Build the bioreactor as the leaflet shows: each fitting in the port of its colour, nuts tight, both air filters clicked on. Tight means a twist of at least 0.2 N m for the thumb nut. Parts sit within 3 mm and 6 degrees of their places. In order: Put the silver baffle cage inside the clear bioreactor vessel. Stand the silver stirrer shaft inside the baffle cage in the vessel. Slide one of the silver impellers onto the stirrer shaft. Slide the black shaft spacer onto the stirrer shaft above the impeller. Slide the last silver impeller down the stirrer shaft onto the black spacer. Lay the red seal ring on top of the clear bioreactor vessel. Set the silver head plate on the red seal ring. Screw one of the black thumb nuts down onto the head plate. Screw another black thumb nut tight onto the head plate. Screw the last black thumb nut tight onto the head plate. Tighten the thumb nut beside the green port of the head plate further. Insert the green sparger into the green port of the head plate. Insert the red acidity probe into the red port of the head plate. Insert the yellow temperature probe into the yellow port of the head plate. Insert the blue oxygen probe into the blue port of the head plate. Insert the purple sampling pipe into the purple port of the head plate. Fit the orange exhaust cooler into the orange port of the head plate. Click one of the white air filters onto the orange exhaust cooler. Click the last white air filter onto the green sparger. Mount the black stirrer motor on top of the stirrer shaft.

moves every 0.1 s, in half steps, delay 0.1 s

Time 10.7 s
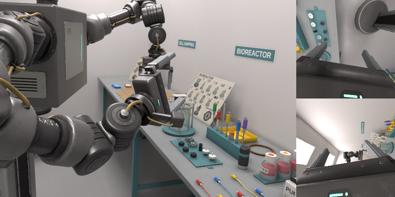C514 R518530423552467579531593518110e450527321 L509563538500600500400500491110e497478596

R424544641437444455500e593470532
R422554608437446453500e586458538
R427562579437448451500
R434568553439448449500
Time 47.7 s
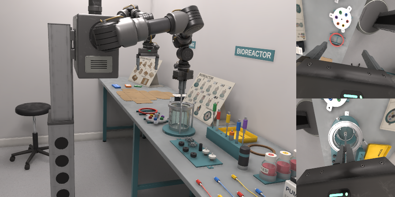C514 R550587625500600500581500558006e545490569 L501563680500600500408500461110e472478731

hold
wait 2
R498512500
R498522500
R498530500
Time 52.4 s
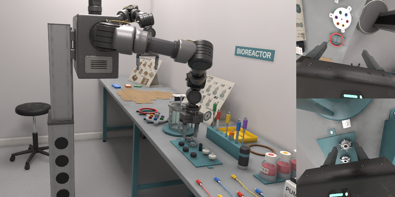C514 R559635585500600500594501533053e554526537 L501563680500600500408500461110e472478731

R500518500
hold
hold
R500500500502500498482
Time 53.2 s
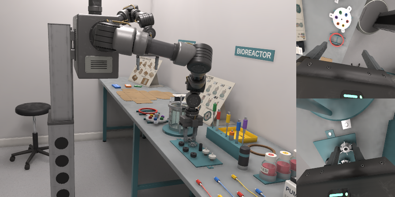C514 R559638585500600500594500533039e554529538 L501563680500600500408500461110e472478731

hold
hold
hold
R498472500
R498442500
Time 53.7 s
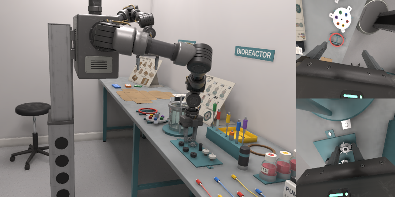C514 R559638585500600500594500533037e554529538 L501563680500600500408500461110e472478731

R500406500e510430483
R500390500e508420481
R499380506e506412487
R496380516e500416498
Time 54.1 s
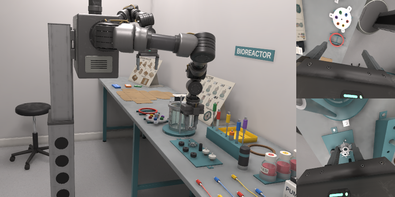C514 R559620585500600500594499533037e555518535 L501563680500600500408500461110e472478731

R493386531e496416516
R489392549e495426528
R484402569e490436551
R481414582e487446567
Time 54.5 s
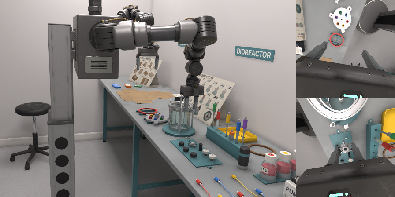C514 R557598592500600500594500533037e555502536 L501563680500600500408500461110e472478731

R477434596e483462583
R476446606e478468594
R475468604
R478484592
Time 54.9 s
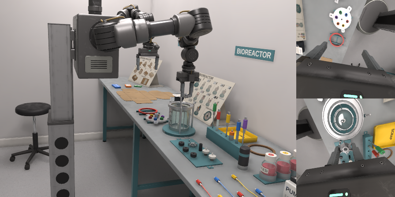C514 R553585611500600500594500533037e552493552 L501563680500600500408500461110e472478731

R482496570
R489504549
R495510528
R496510514
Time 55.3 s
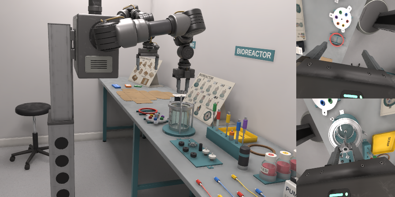C514 R550584624500600500594500533037e548493566 L501563680500600500408500461110e472478731

R497506506
hold
hold
R500500500
hold
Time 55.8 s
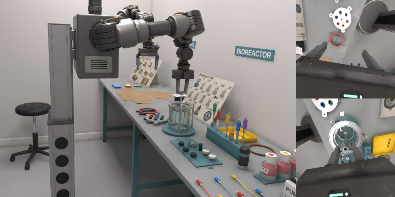C514 R550586625500600500594500533037e547494568 L501563680500600500408500461110e472478731

hold
R502502500500500500492
R502504500500500500490
R502508500
R500512500
R500516500
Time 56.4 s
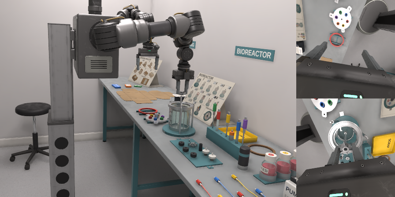C514 R550587625500600500594500533036e547495568 L501563680500600500408500461110e472478731

R500518500
hold
R498506498
hold
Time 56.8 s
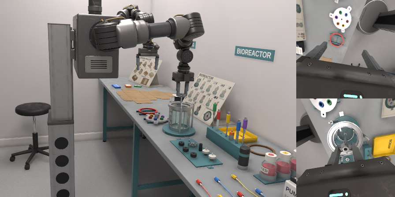C514 R550589625500600500594500533036e547497569 L501563680500600500408500461110e472478731

hold
hold
hold
R500522500
R500542500
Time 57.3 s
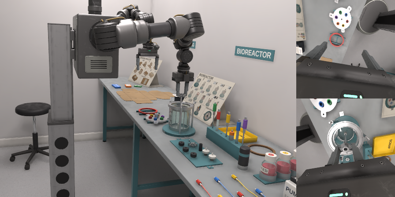C514 R550589625500600500594500533036e547497568 L501563680500600500408500461110e472478731

R500558498
R500568496
R502572498e501544508
R502572498e501542508
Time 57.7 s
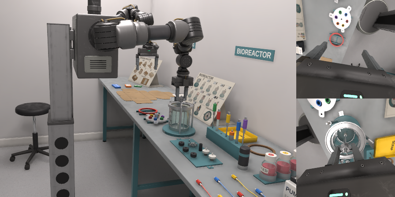C514 R550597625500600500594499533036e548502569 L501563679500600500408500461110e472478731

R500568498e501542508
R498560498e501538508
R498544498
hold
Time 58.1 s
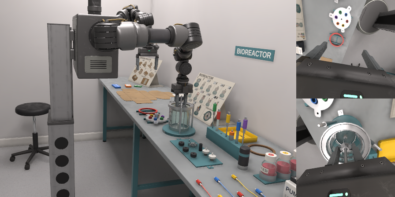C514 R550606625500600500594500533036e547508571 L501563680500600500408500461110e472478731

R500520496
hold
hold
hold
R500510498
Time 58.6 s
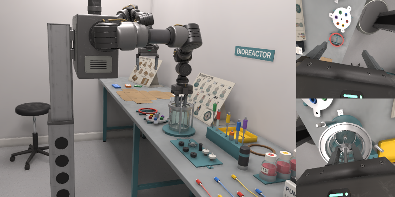C514 R550607625501600500594499533036e547509571 L501563680500600500408500461110e472478731

R500502498500500502514
hold
hold
hold
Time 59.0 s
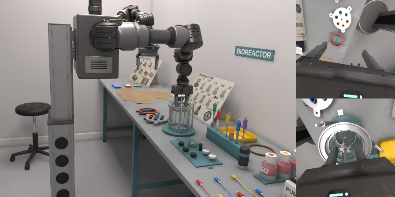C514 R550607625500600500594500533050e547509571 L502563680500600500408500461110e472478731

hold
hold
hold
hold
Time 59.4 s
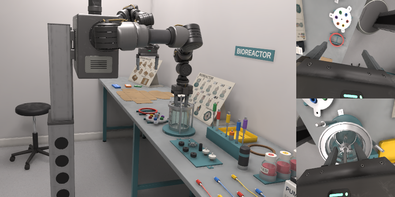C514 R550607625500600500594500533050e547509571 L501563680500600500408500461110e472478731

hold
hold
hold
hold
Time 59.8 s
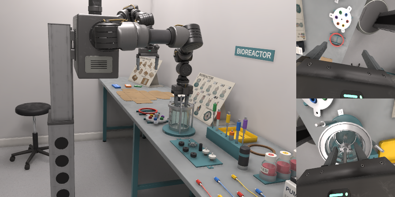C514 R550607625500600500594500533050e547509571 L501563680500600500408500461110e472478731

R500474500
R500446496
R506422483
R508424463500500500495
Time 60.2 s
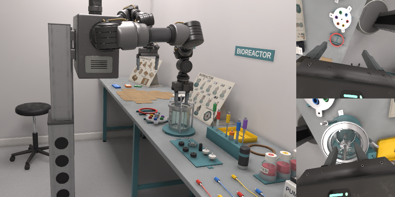C514 R550600625500600501594500533050e548506570 L501563680500600500408500461110e472478731

R520440430
R527466400500500500492e525466402
R534496377e524482388
R535518369498500500497
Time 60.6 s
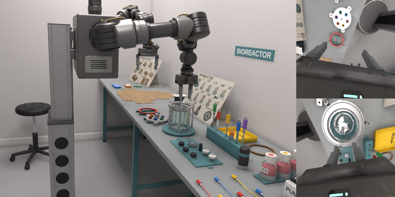C514 R554590610500600501594499533041e551497557 L501563680500600500408500461110e472478731

R533538369
R532550375500500500496
R531562379
R531568383500500500497e500536407
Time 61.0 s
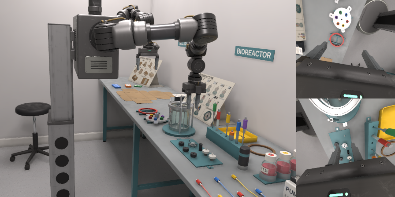C514 R561598585500600500594500533034e555499534 L501563680500600500408500461110e472478731

R530578389e495542415
R527582400e494546427
R519584420
R516572441
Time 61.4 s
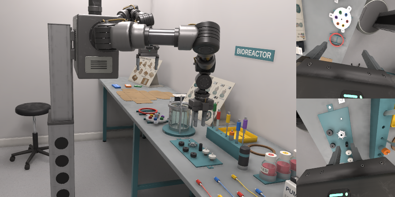C514 R566613564500600500594500533031e554508516 L501563680500600500408500461110e472478731

R508562463
R506542483e497540490
R503528494e498532496
R500520498e497528494
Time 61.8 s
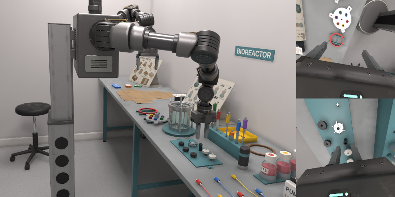C514 R568625557500600500594500533031e553516511 L501563680500600500408500461110e472478731

R500508500
hold
hold
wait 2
R500518500
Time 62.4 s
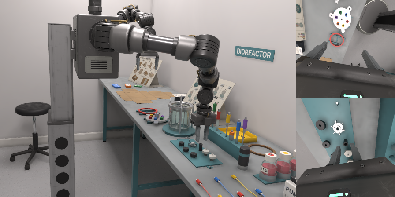C514 R568626557500600500594500533031e552520511 L501563680500600500408500461110e472478731

R500534500
R500540498
R502530500
R500518500
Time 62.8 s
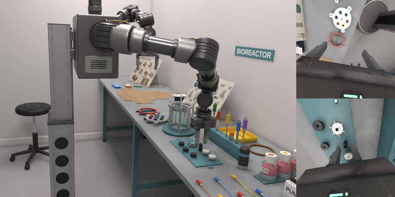C514 R568631557500600500594500533031e552523512 L501563680500600500408500461110e472478731

hold
hold
R498500500500500500476
hold
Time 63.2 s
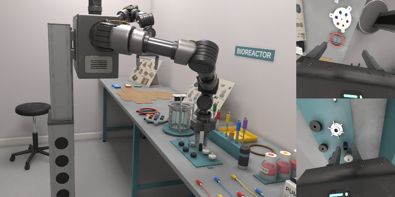C514 R568634557500600500594500533031e552525512 L501563680500600500408500461110e472478731

hold
hold
hold
hold
R500476500
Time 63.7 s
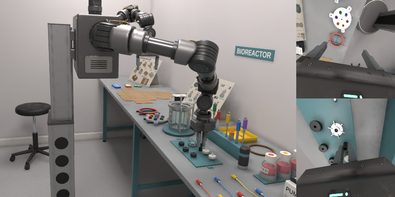C514 R568634557500600500594500533015e552525512 L501563680500600500408500461110e472478731

R500450504
R495424524
R487414549
R480408574e513440548
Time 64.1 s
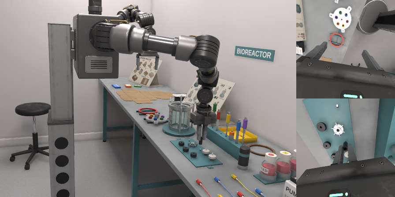C514 R567624560501600501594499533015e553520511 L501563679500600500408500461110e472478731

R476410590
R473414600
R471418601
R471420603
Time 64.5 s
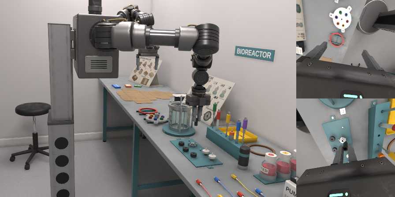C514 R563606577501600500594499533015e555509522 L501563680500600500408500461110e472478731

R471426603e496450592
R470428605e492452594
R470430609e483440601
R470434609e475438604
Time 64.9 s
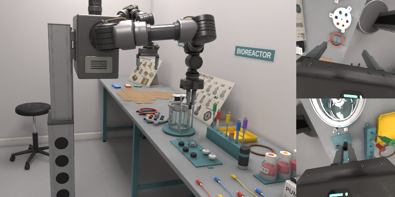C514 R557591598500600500594500533015e554500539 L501563680500600500408500461110e472478730

R472442608e471452599
R476454592e473472584
R479468578e476486570
R486486557e480492552
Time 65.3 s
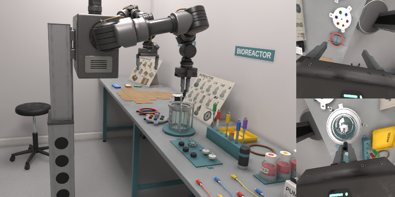C514 R552581617500600500594500533015e549490558 L501563680500600500408500461110e472478731

R490498539
R494506521
R497510510
hold
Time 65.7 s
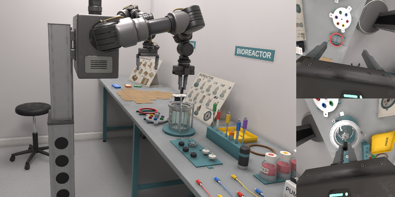C514 R550580625500600500594500533015e546490567 L501563680500600500408500461110e472478731

R500504500
hold
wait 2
R500508500
R500516500
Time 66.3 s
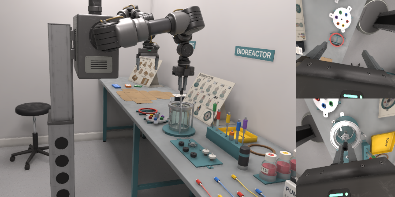C514 R550581625500600500594500533015e546491567 L501563680500600500408500461110e472478731

R500520500
R500518500
hold
hold
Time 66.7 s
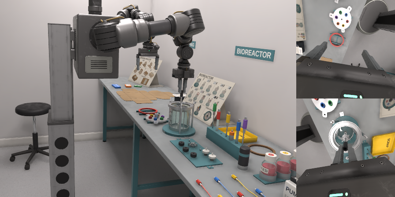C514 R550585625500600500594500533015e547493568 L501563680500600500408500461110e472478731

R500500498
hold
hold
hold
R500518500
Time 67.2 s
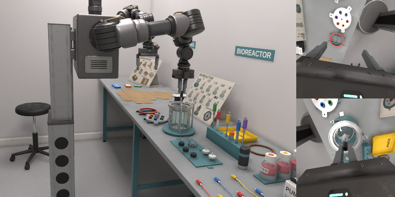C514 R550585625500600500594500533015e547493568 L501563680500600500408500461110e472478731

R500536500
R498550500
R500550500
R500552500
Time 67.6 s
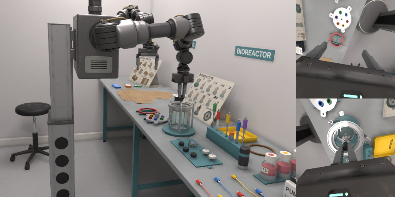C514 R550592625500600500594500533015e547497569 L501563680500600500408500461110e472478731

R500552500
R500552500
R500554498
R500562498
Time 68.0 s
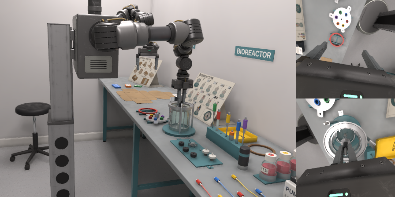C514 R550600625501600501594499533015e548504570 L501563679500600500408500461110e472478731

R500558498
R500544498e497520508
Re497510506
hold
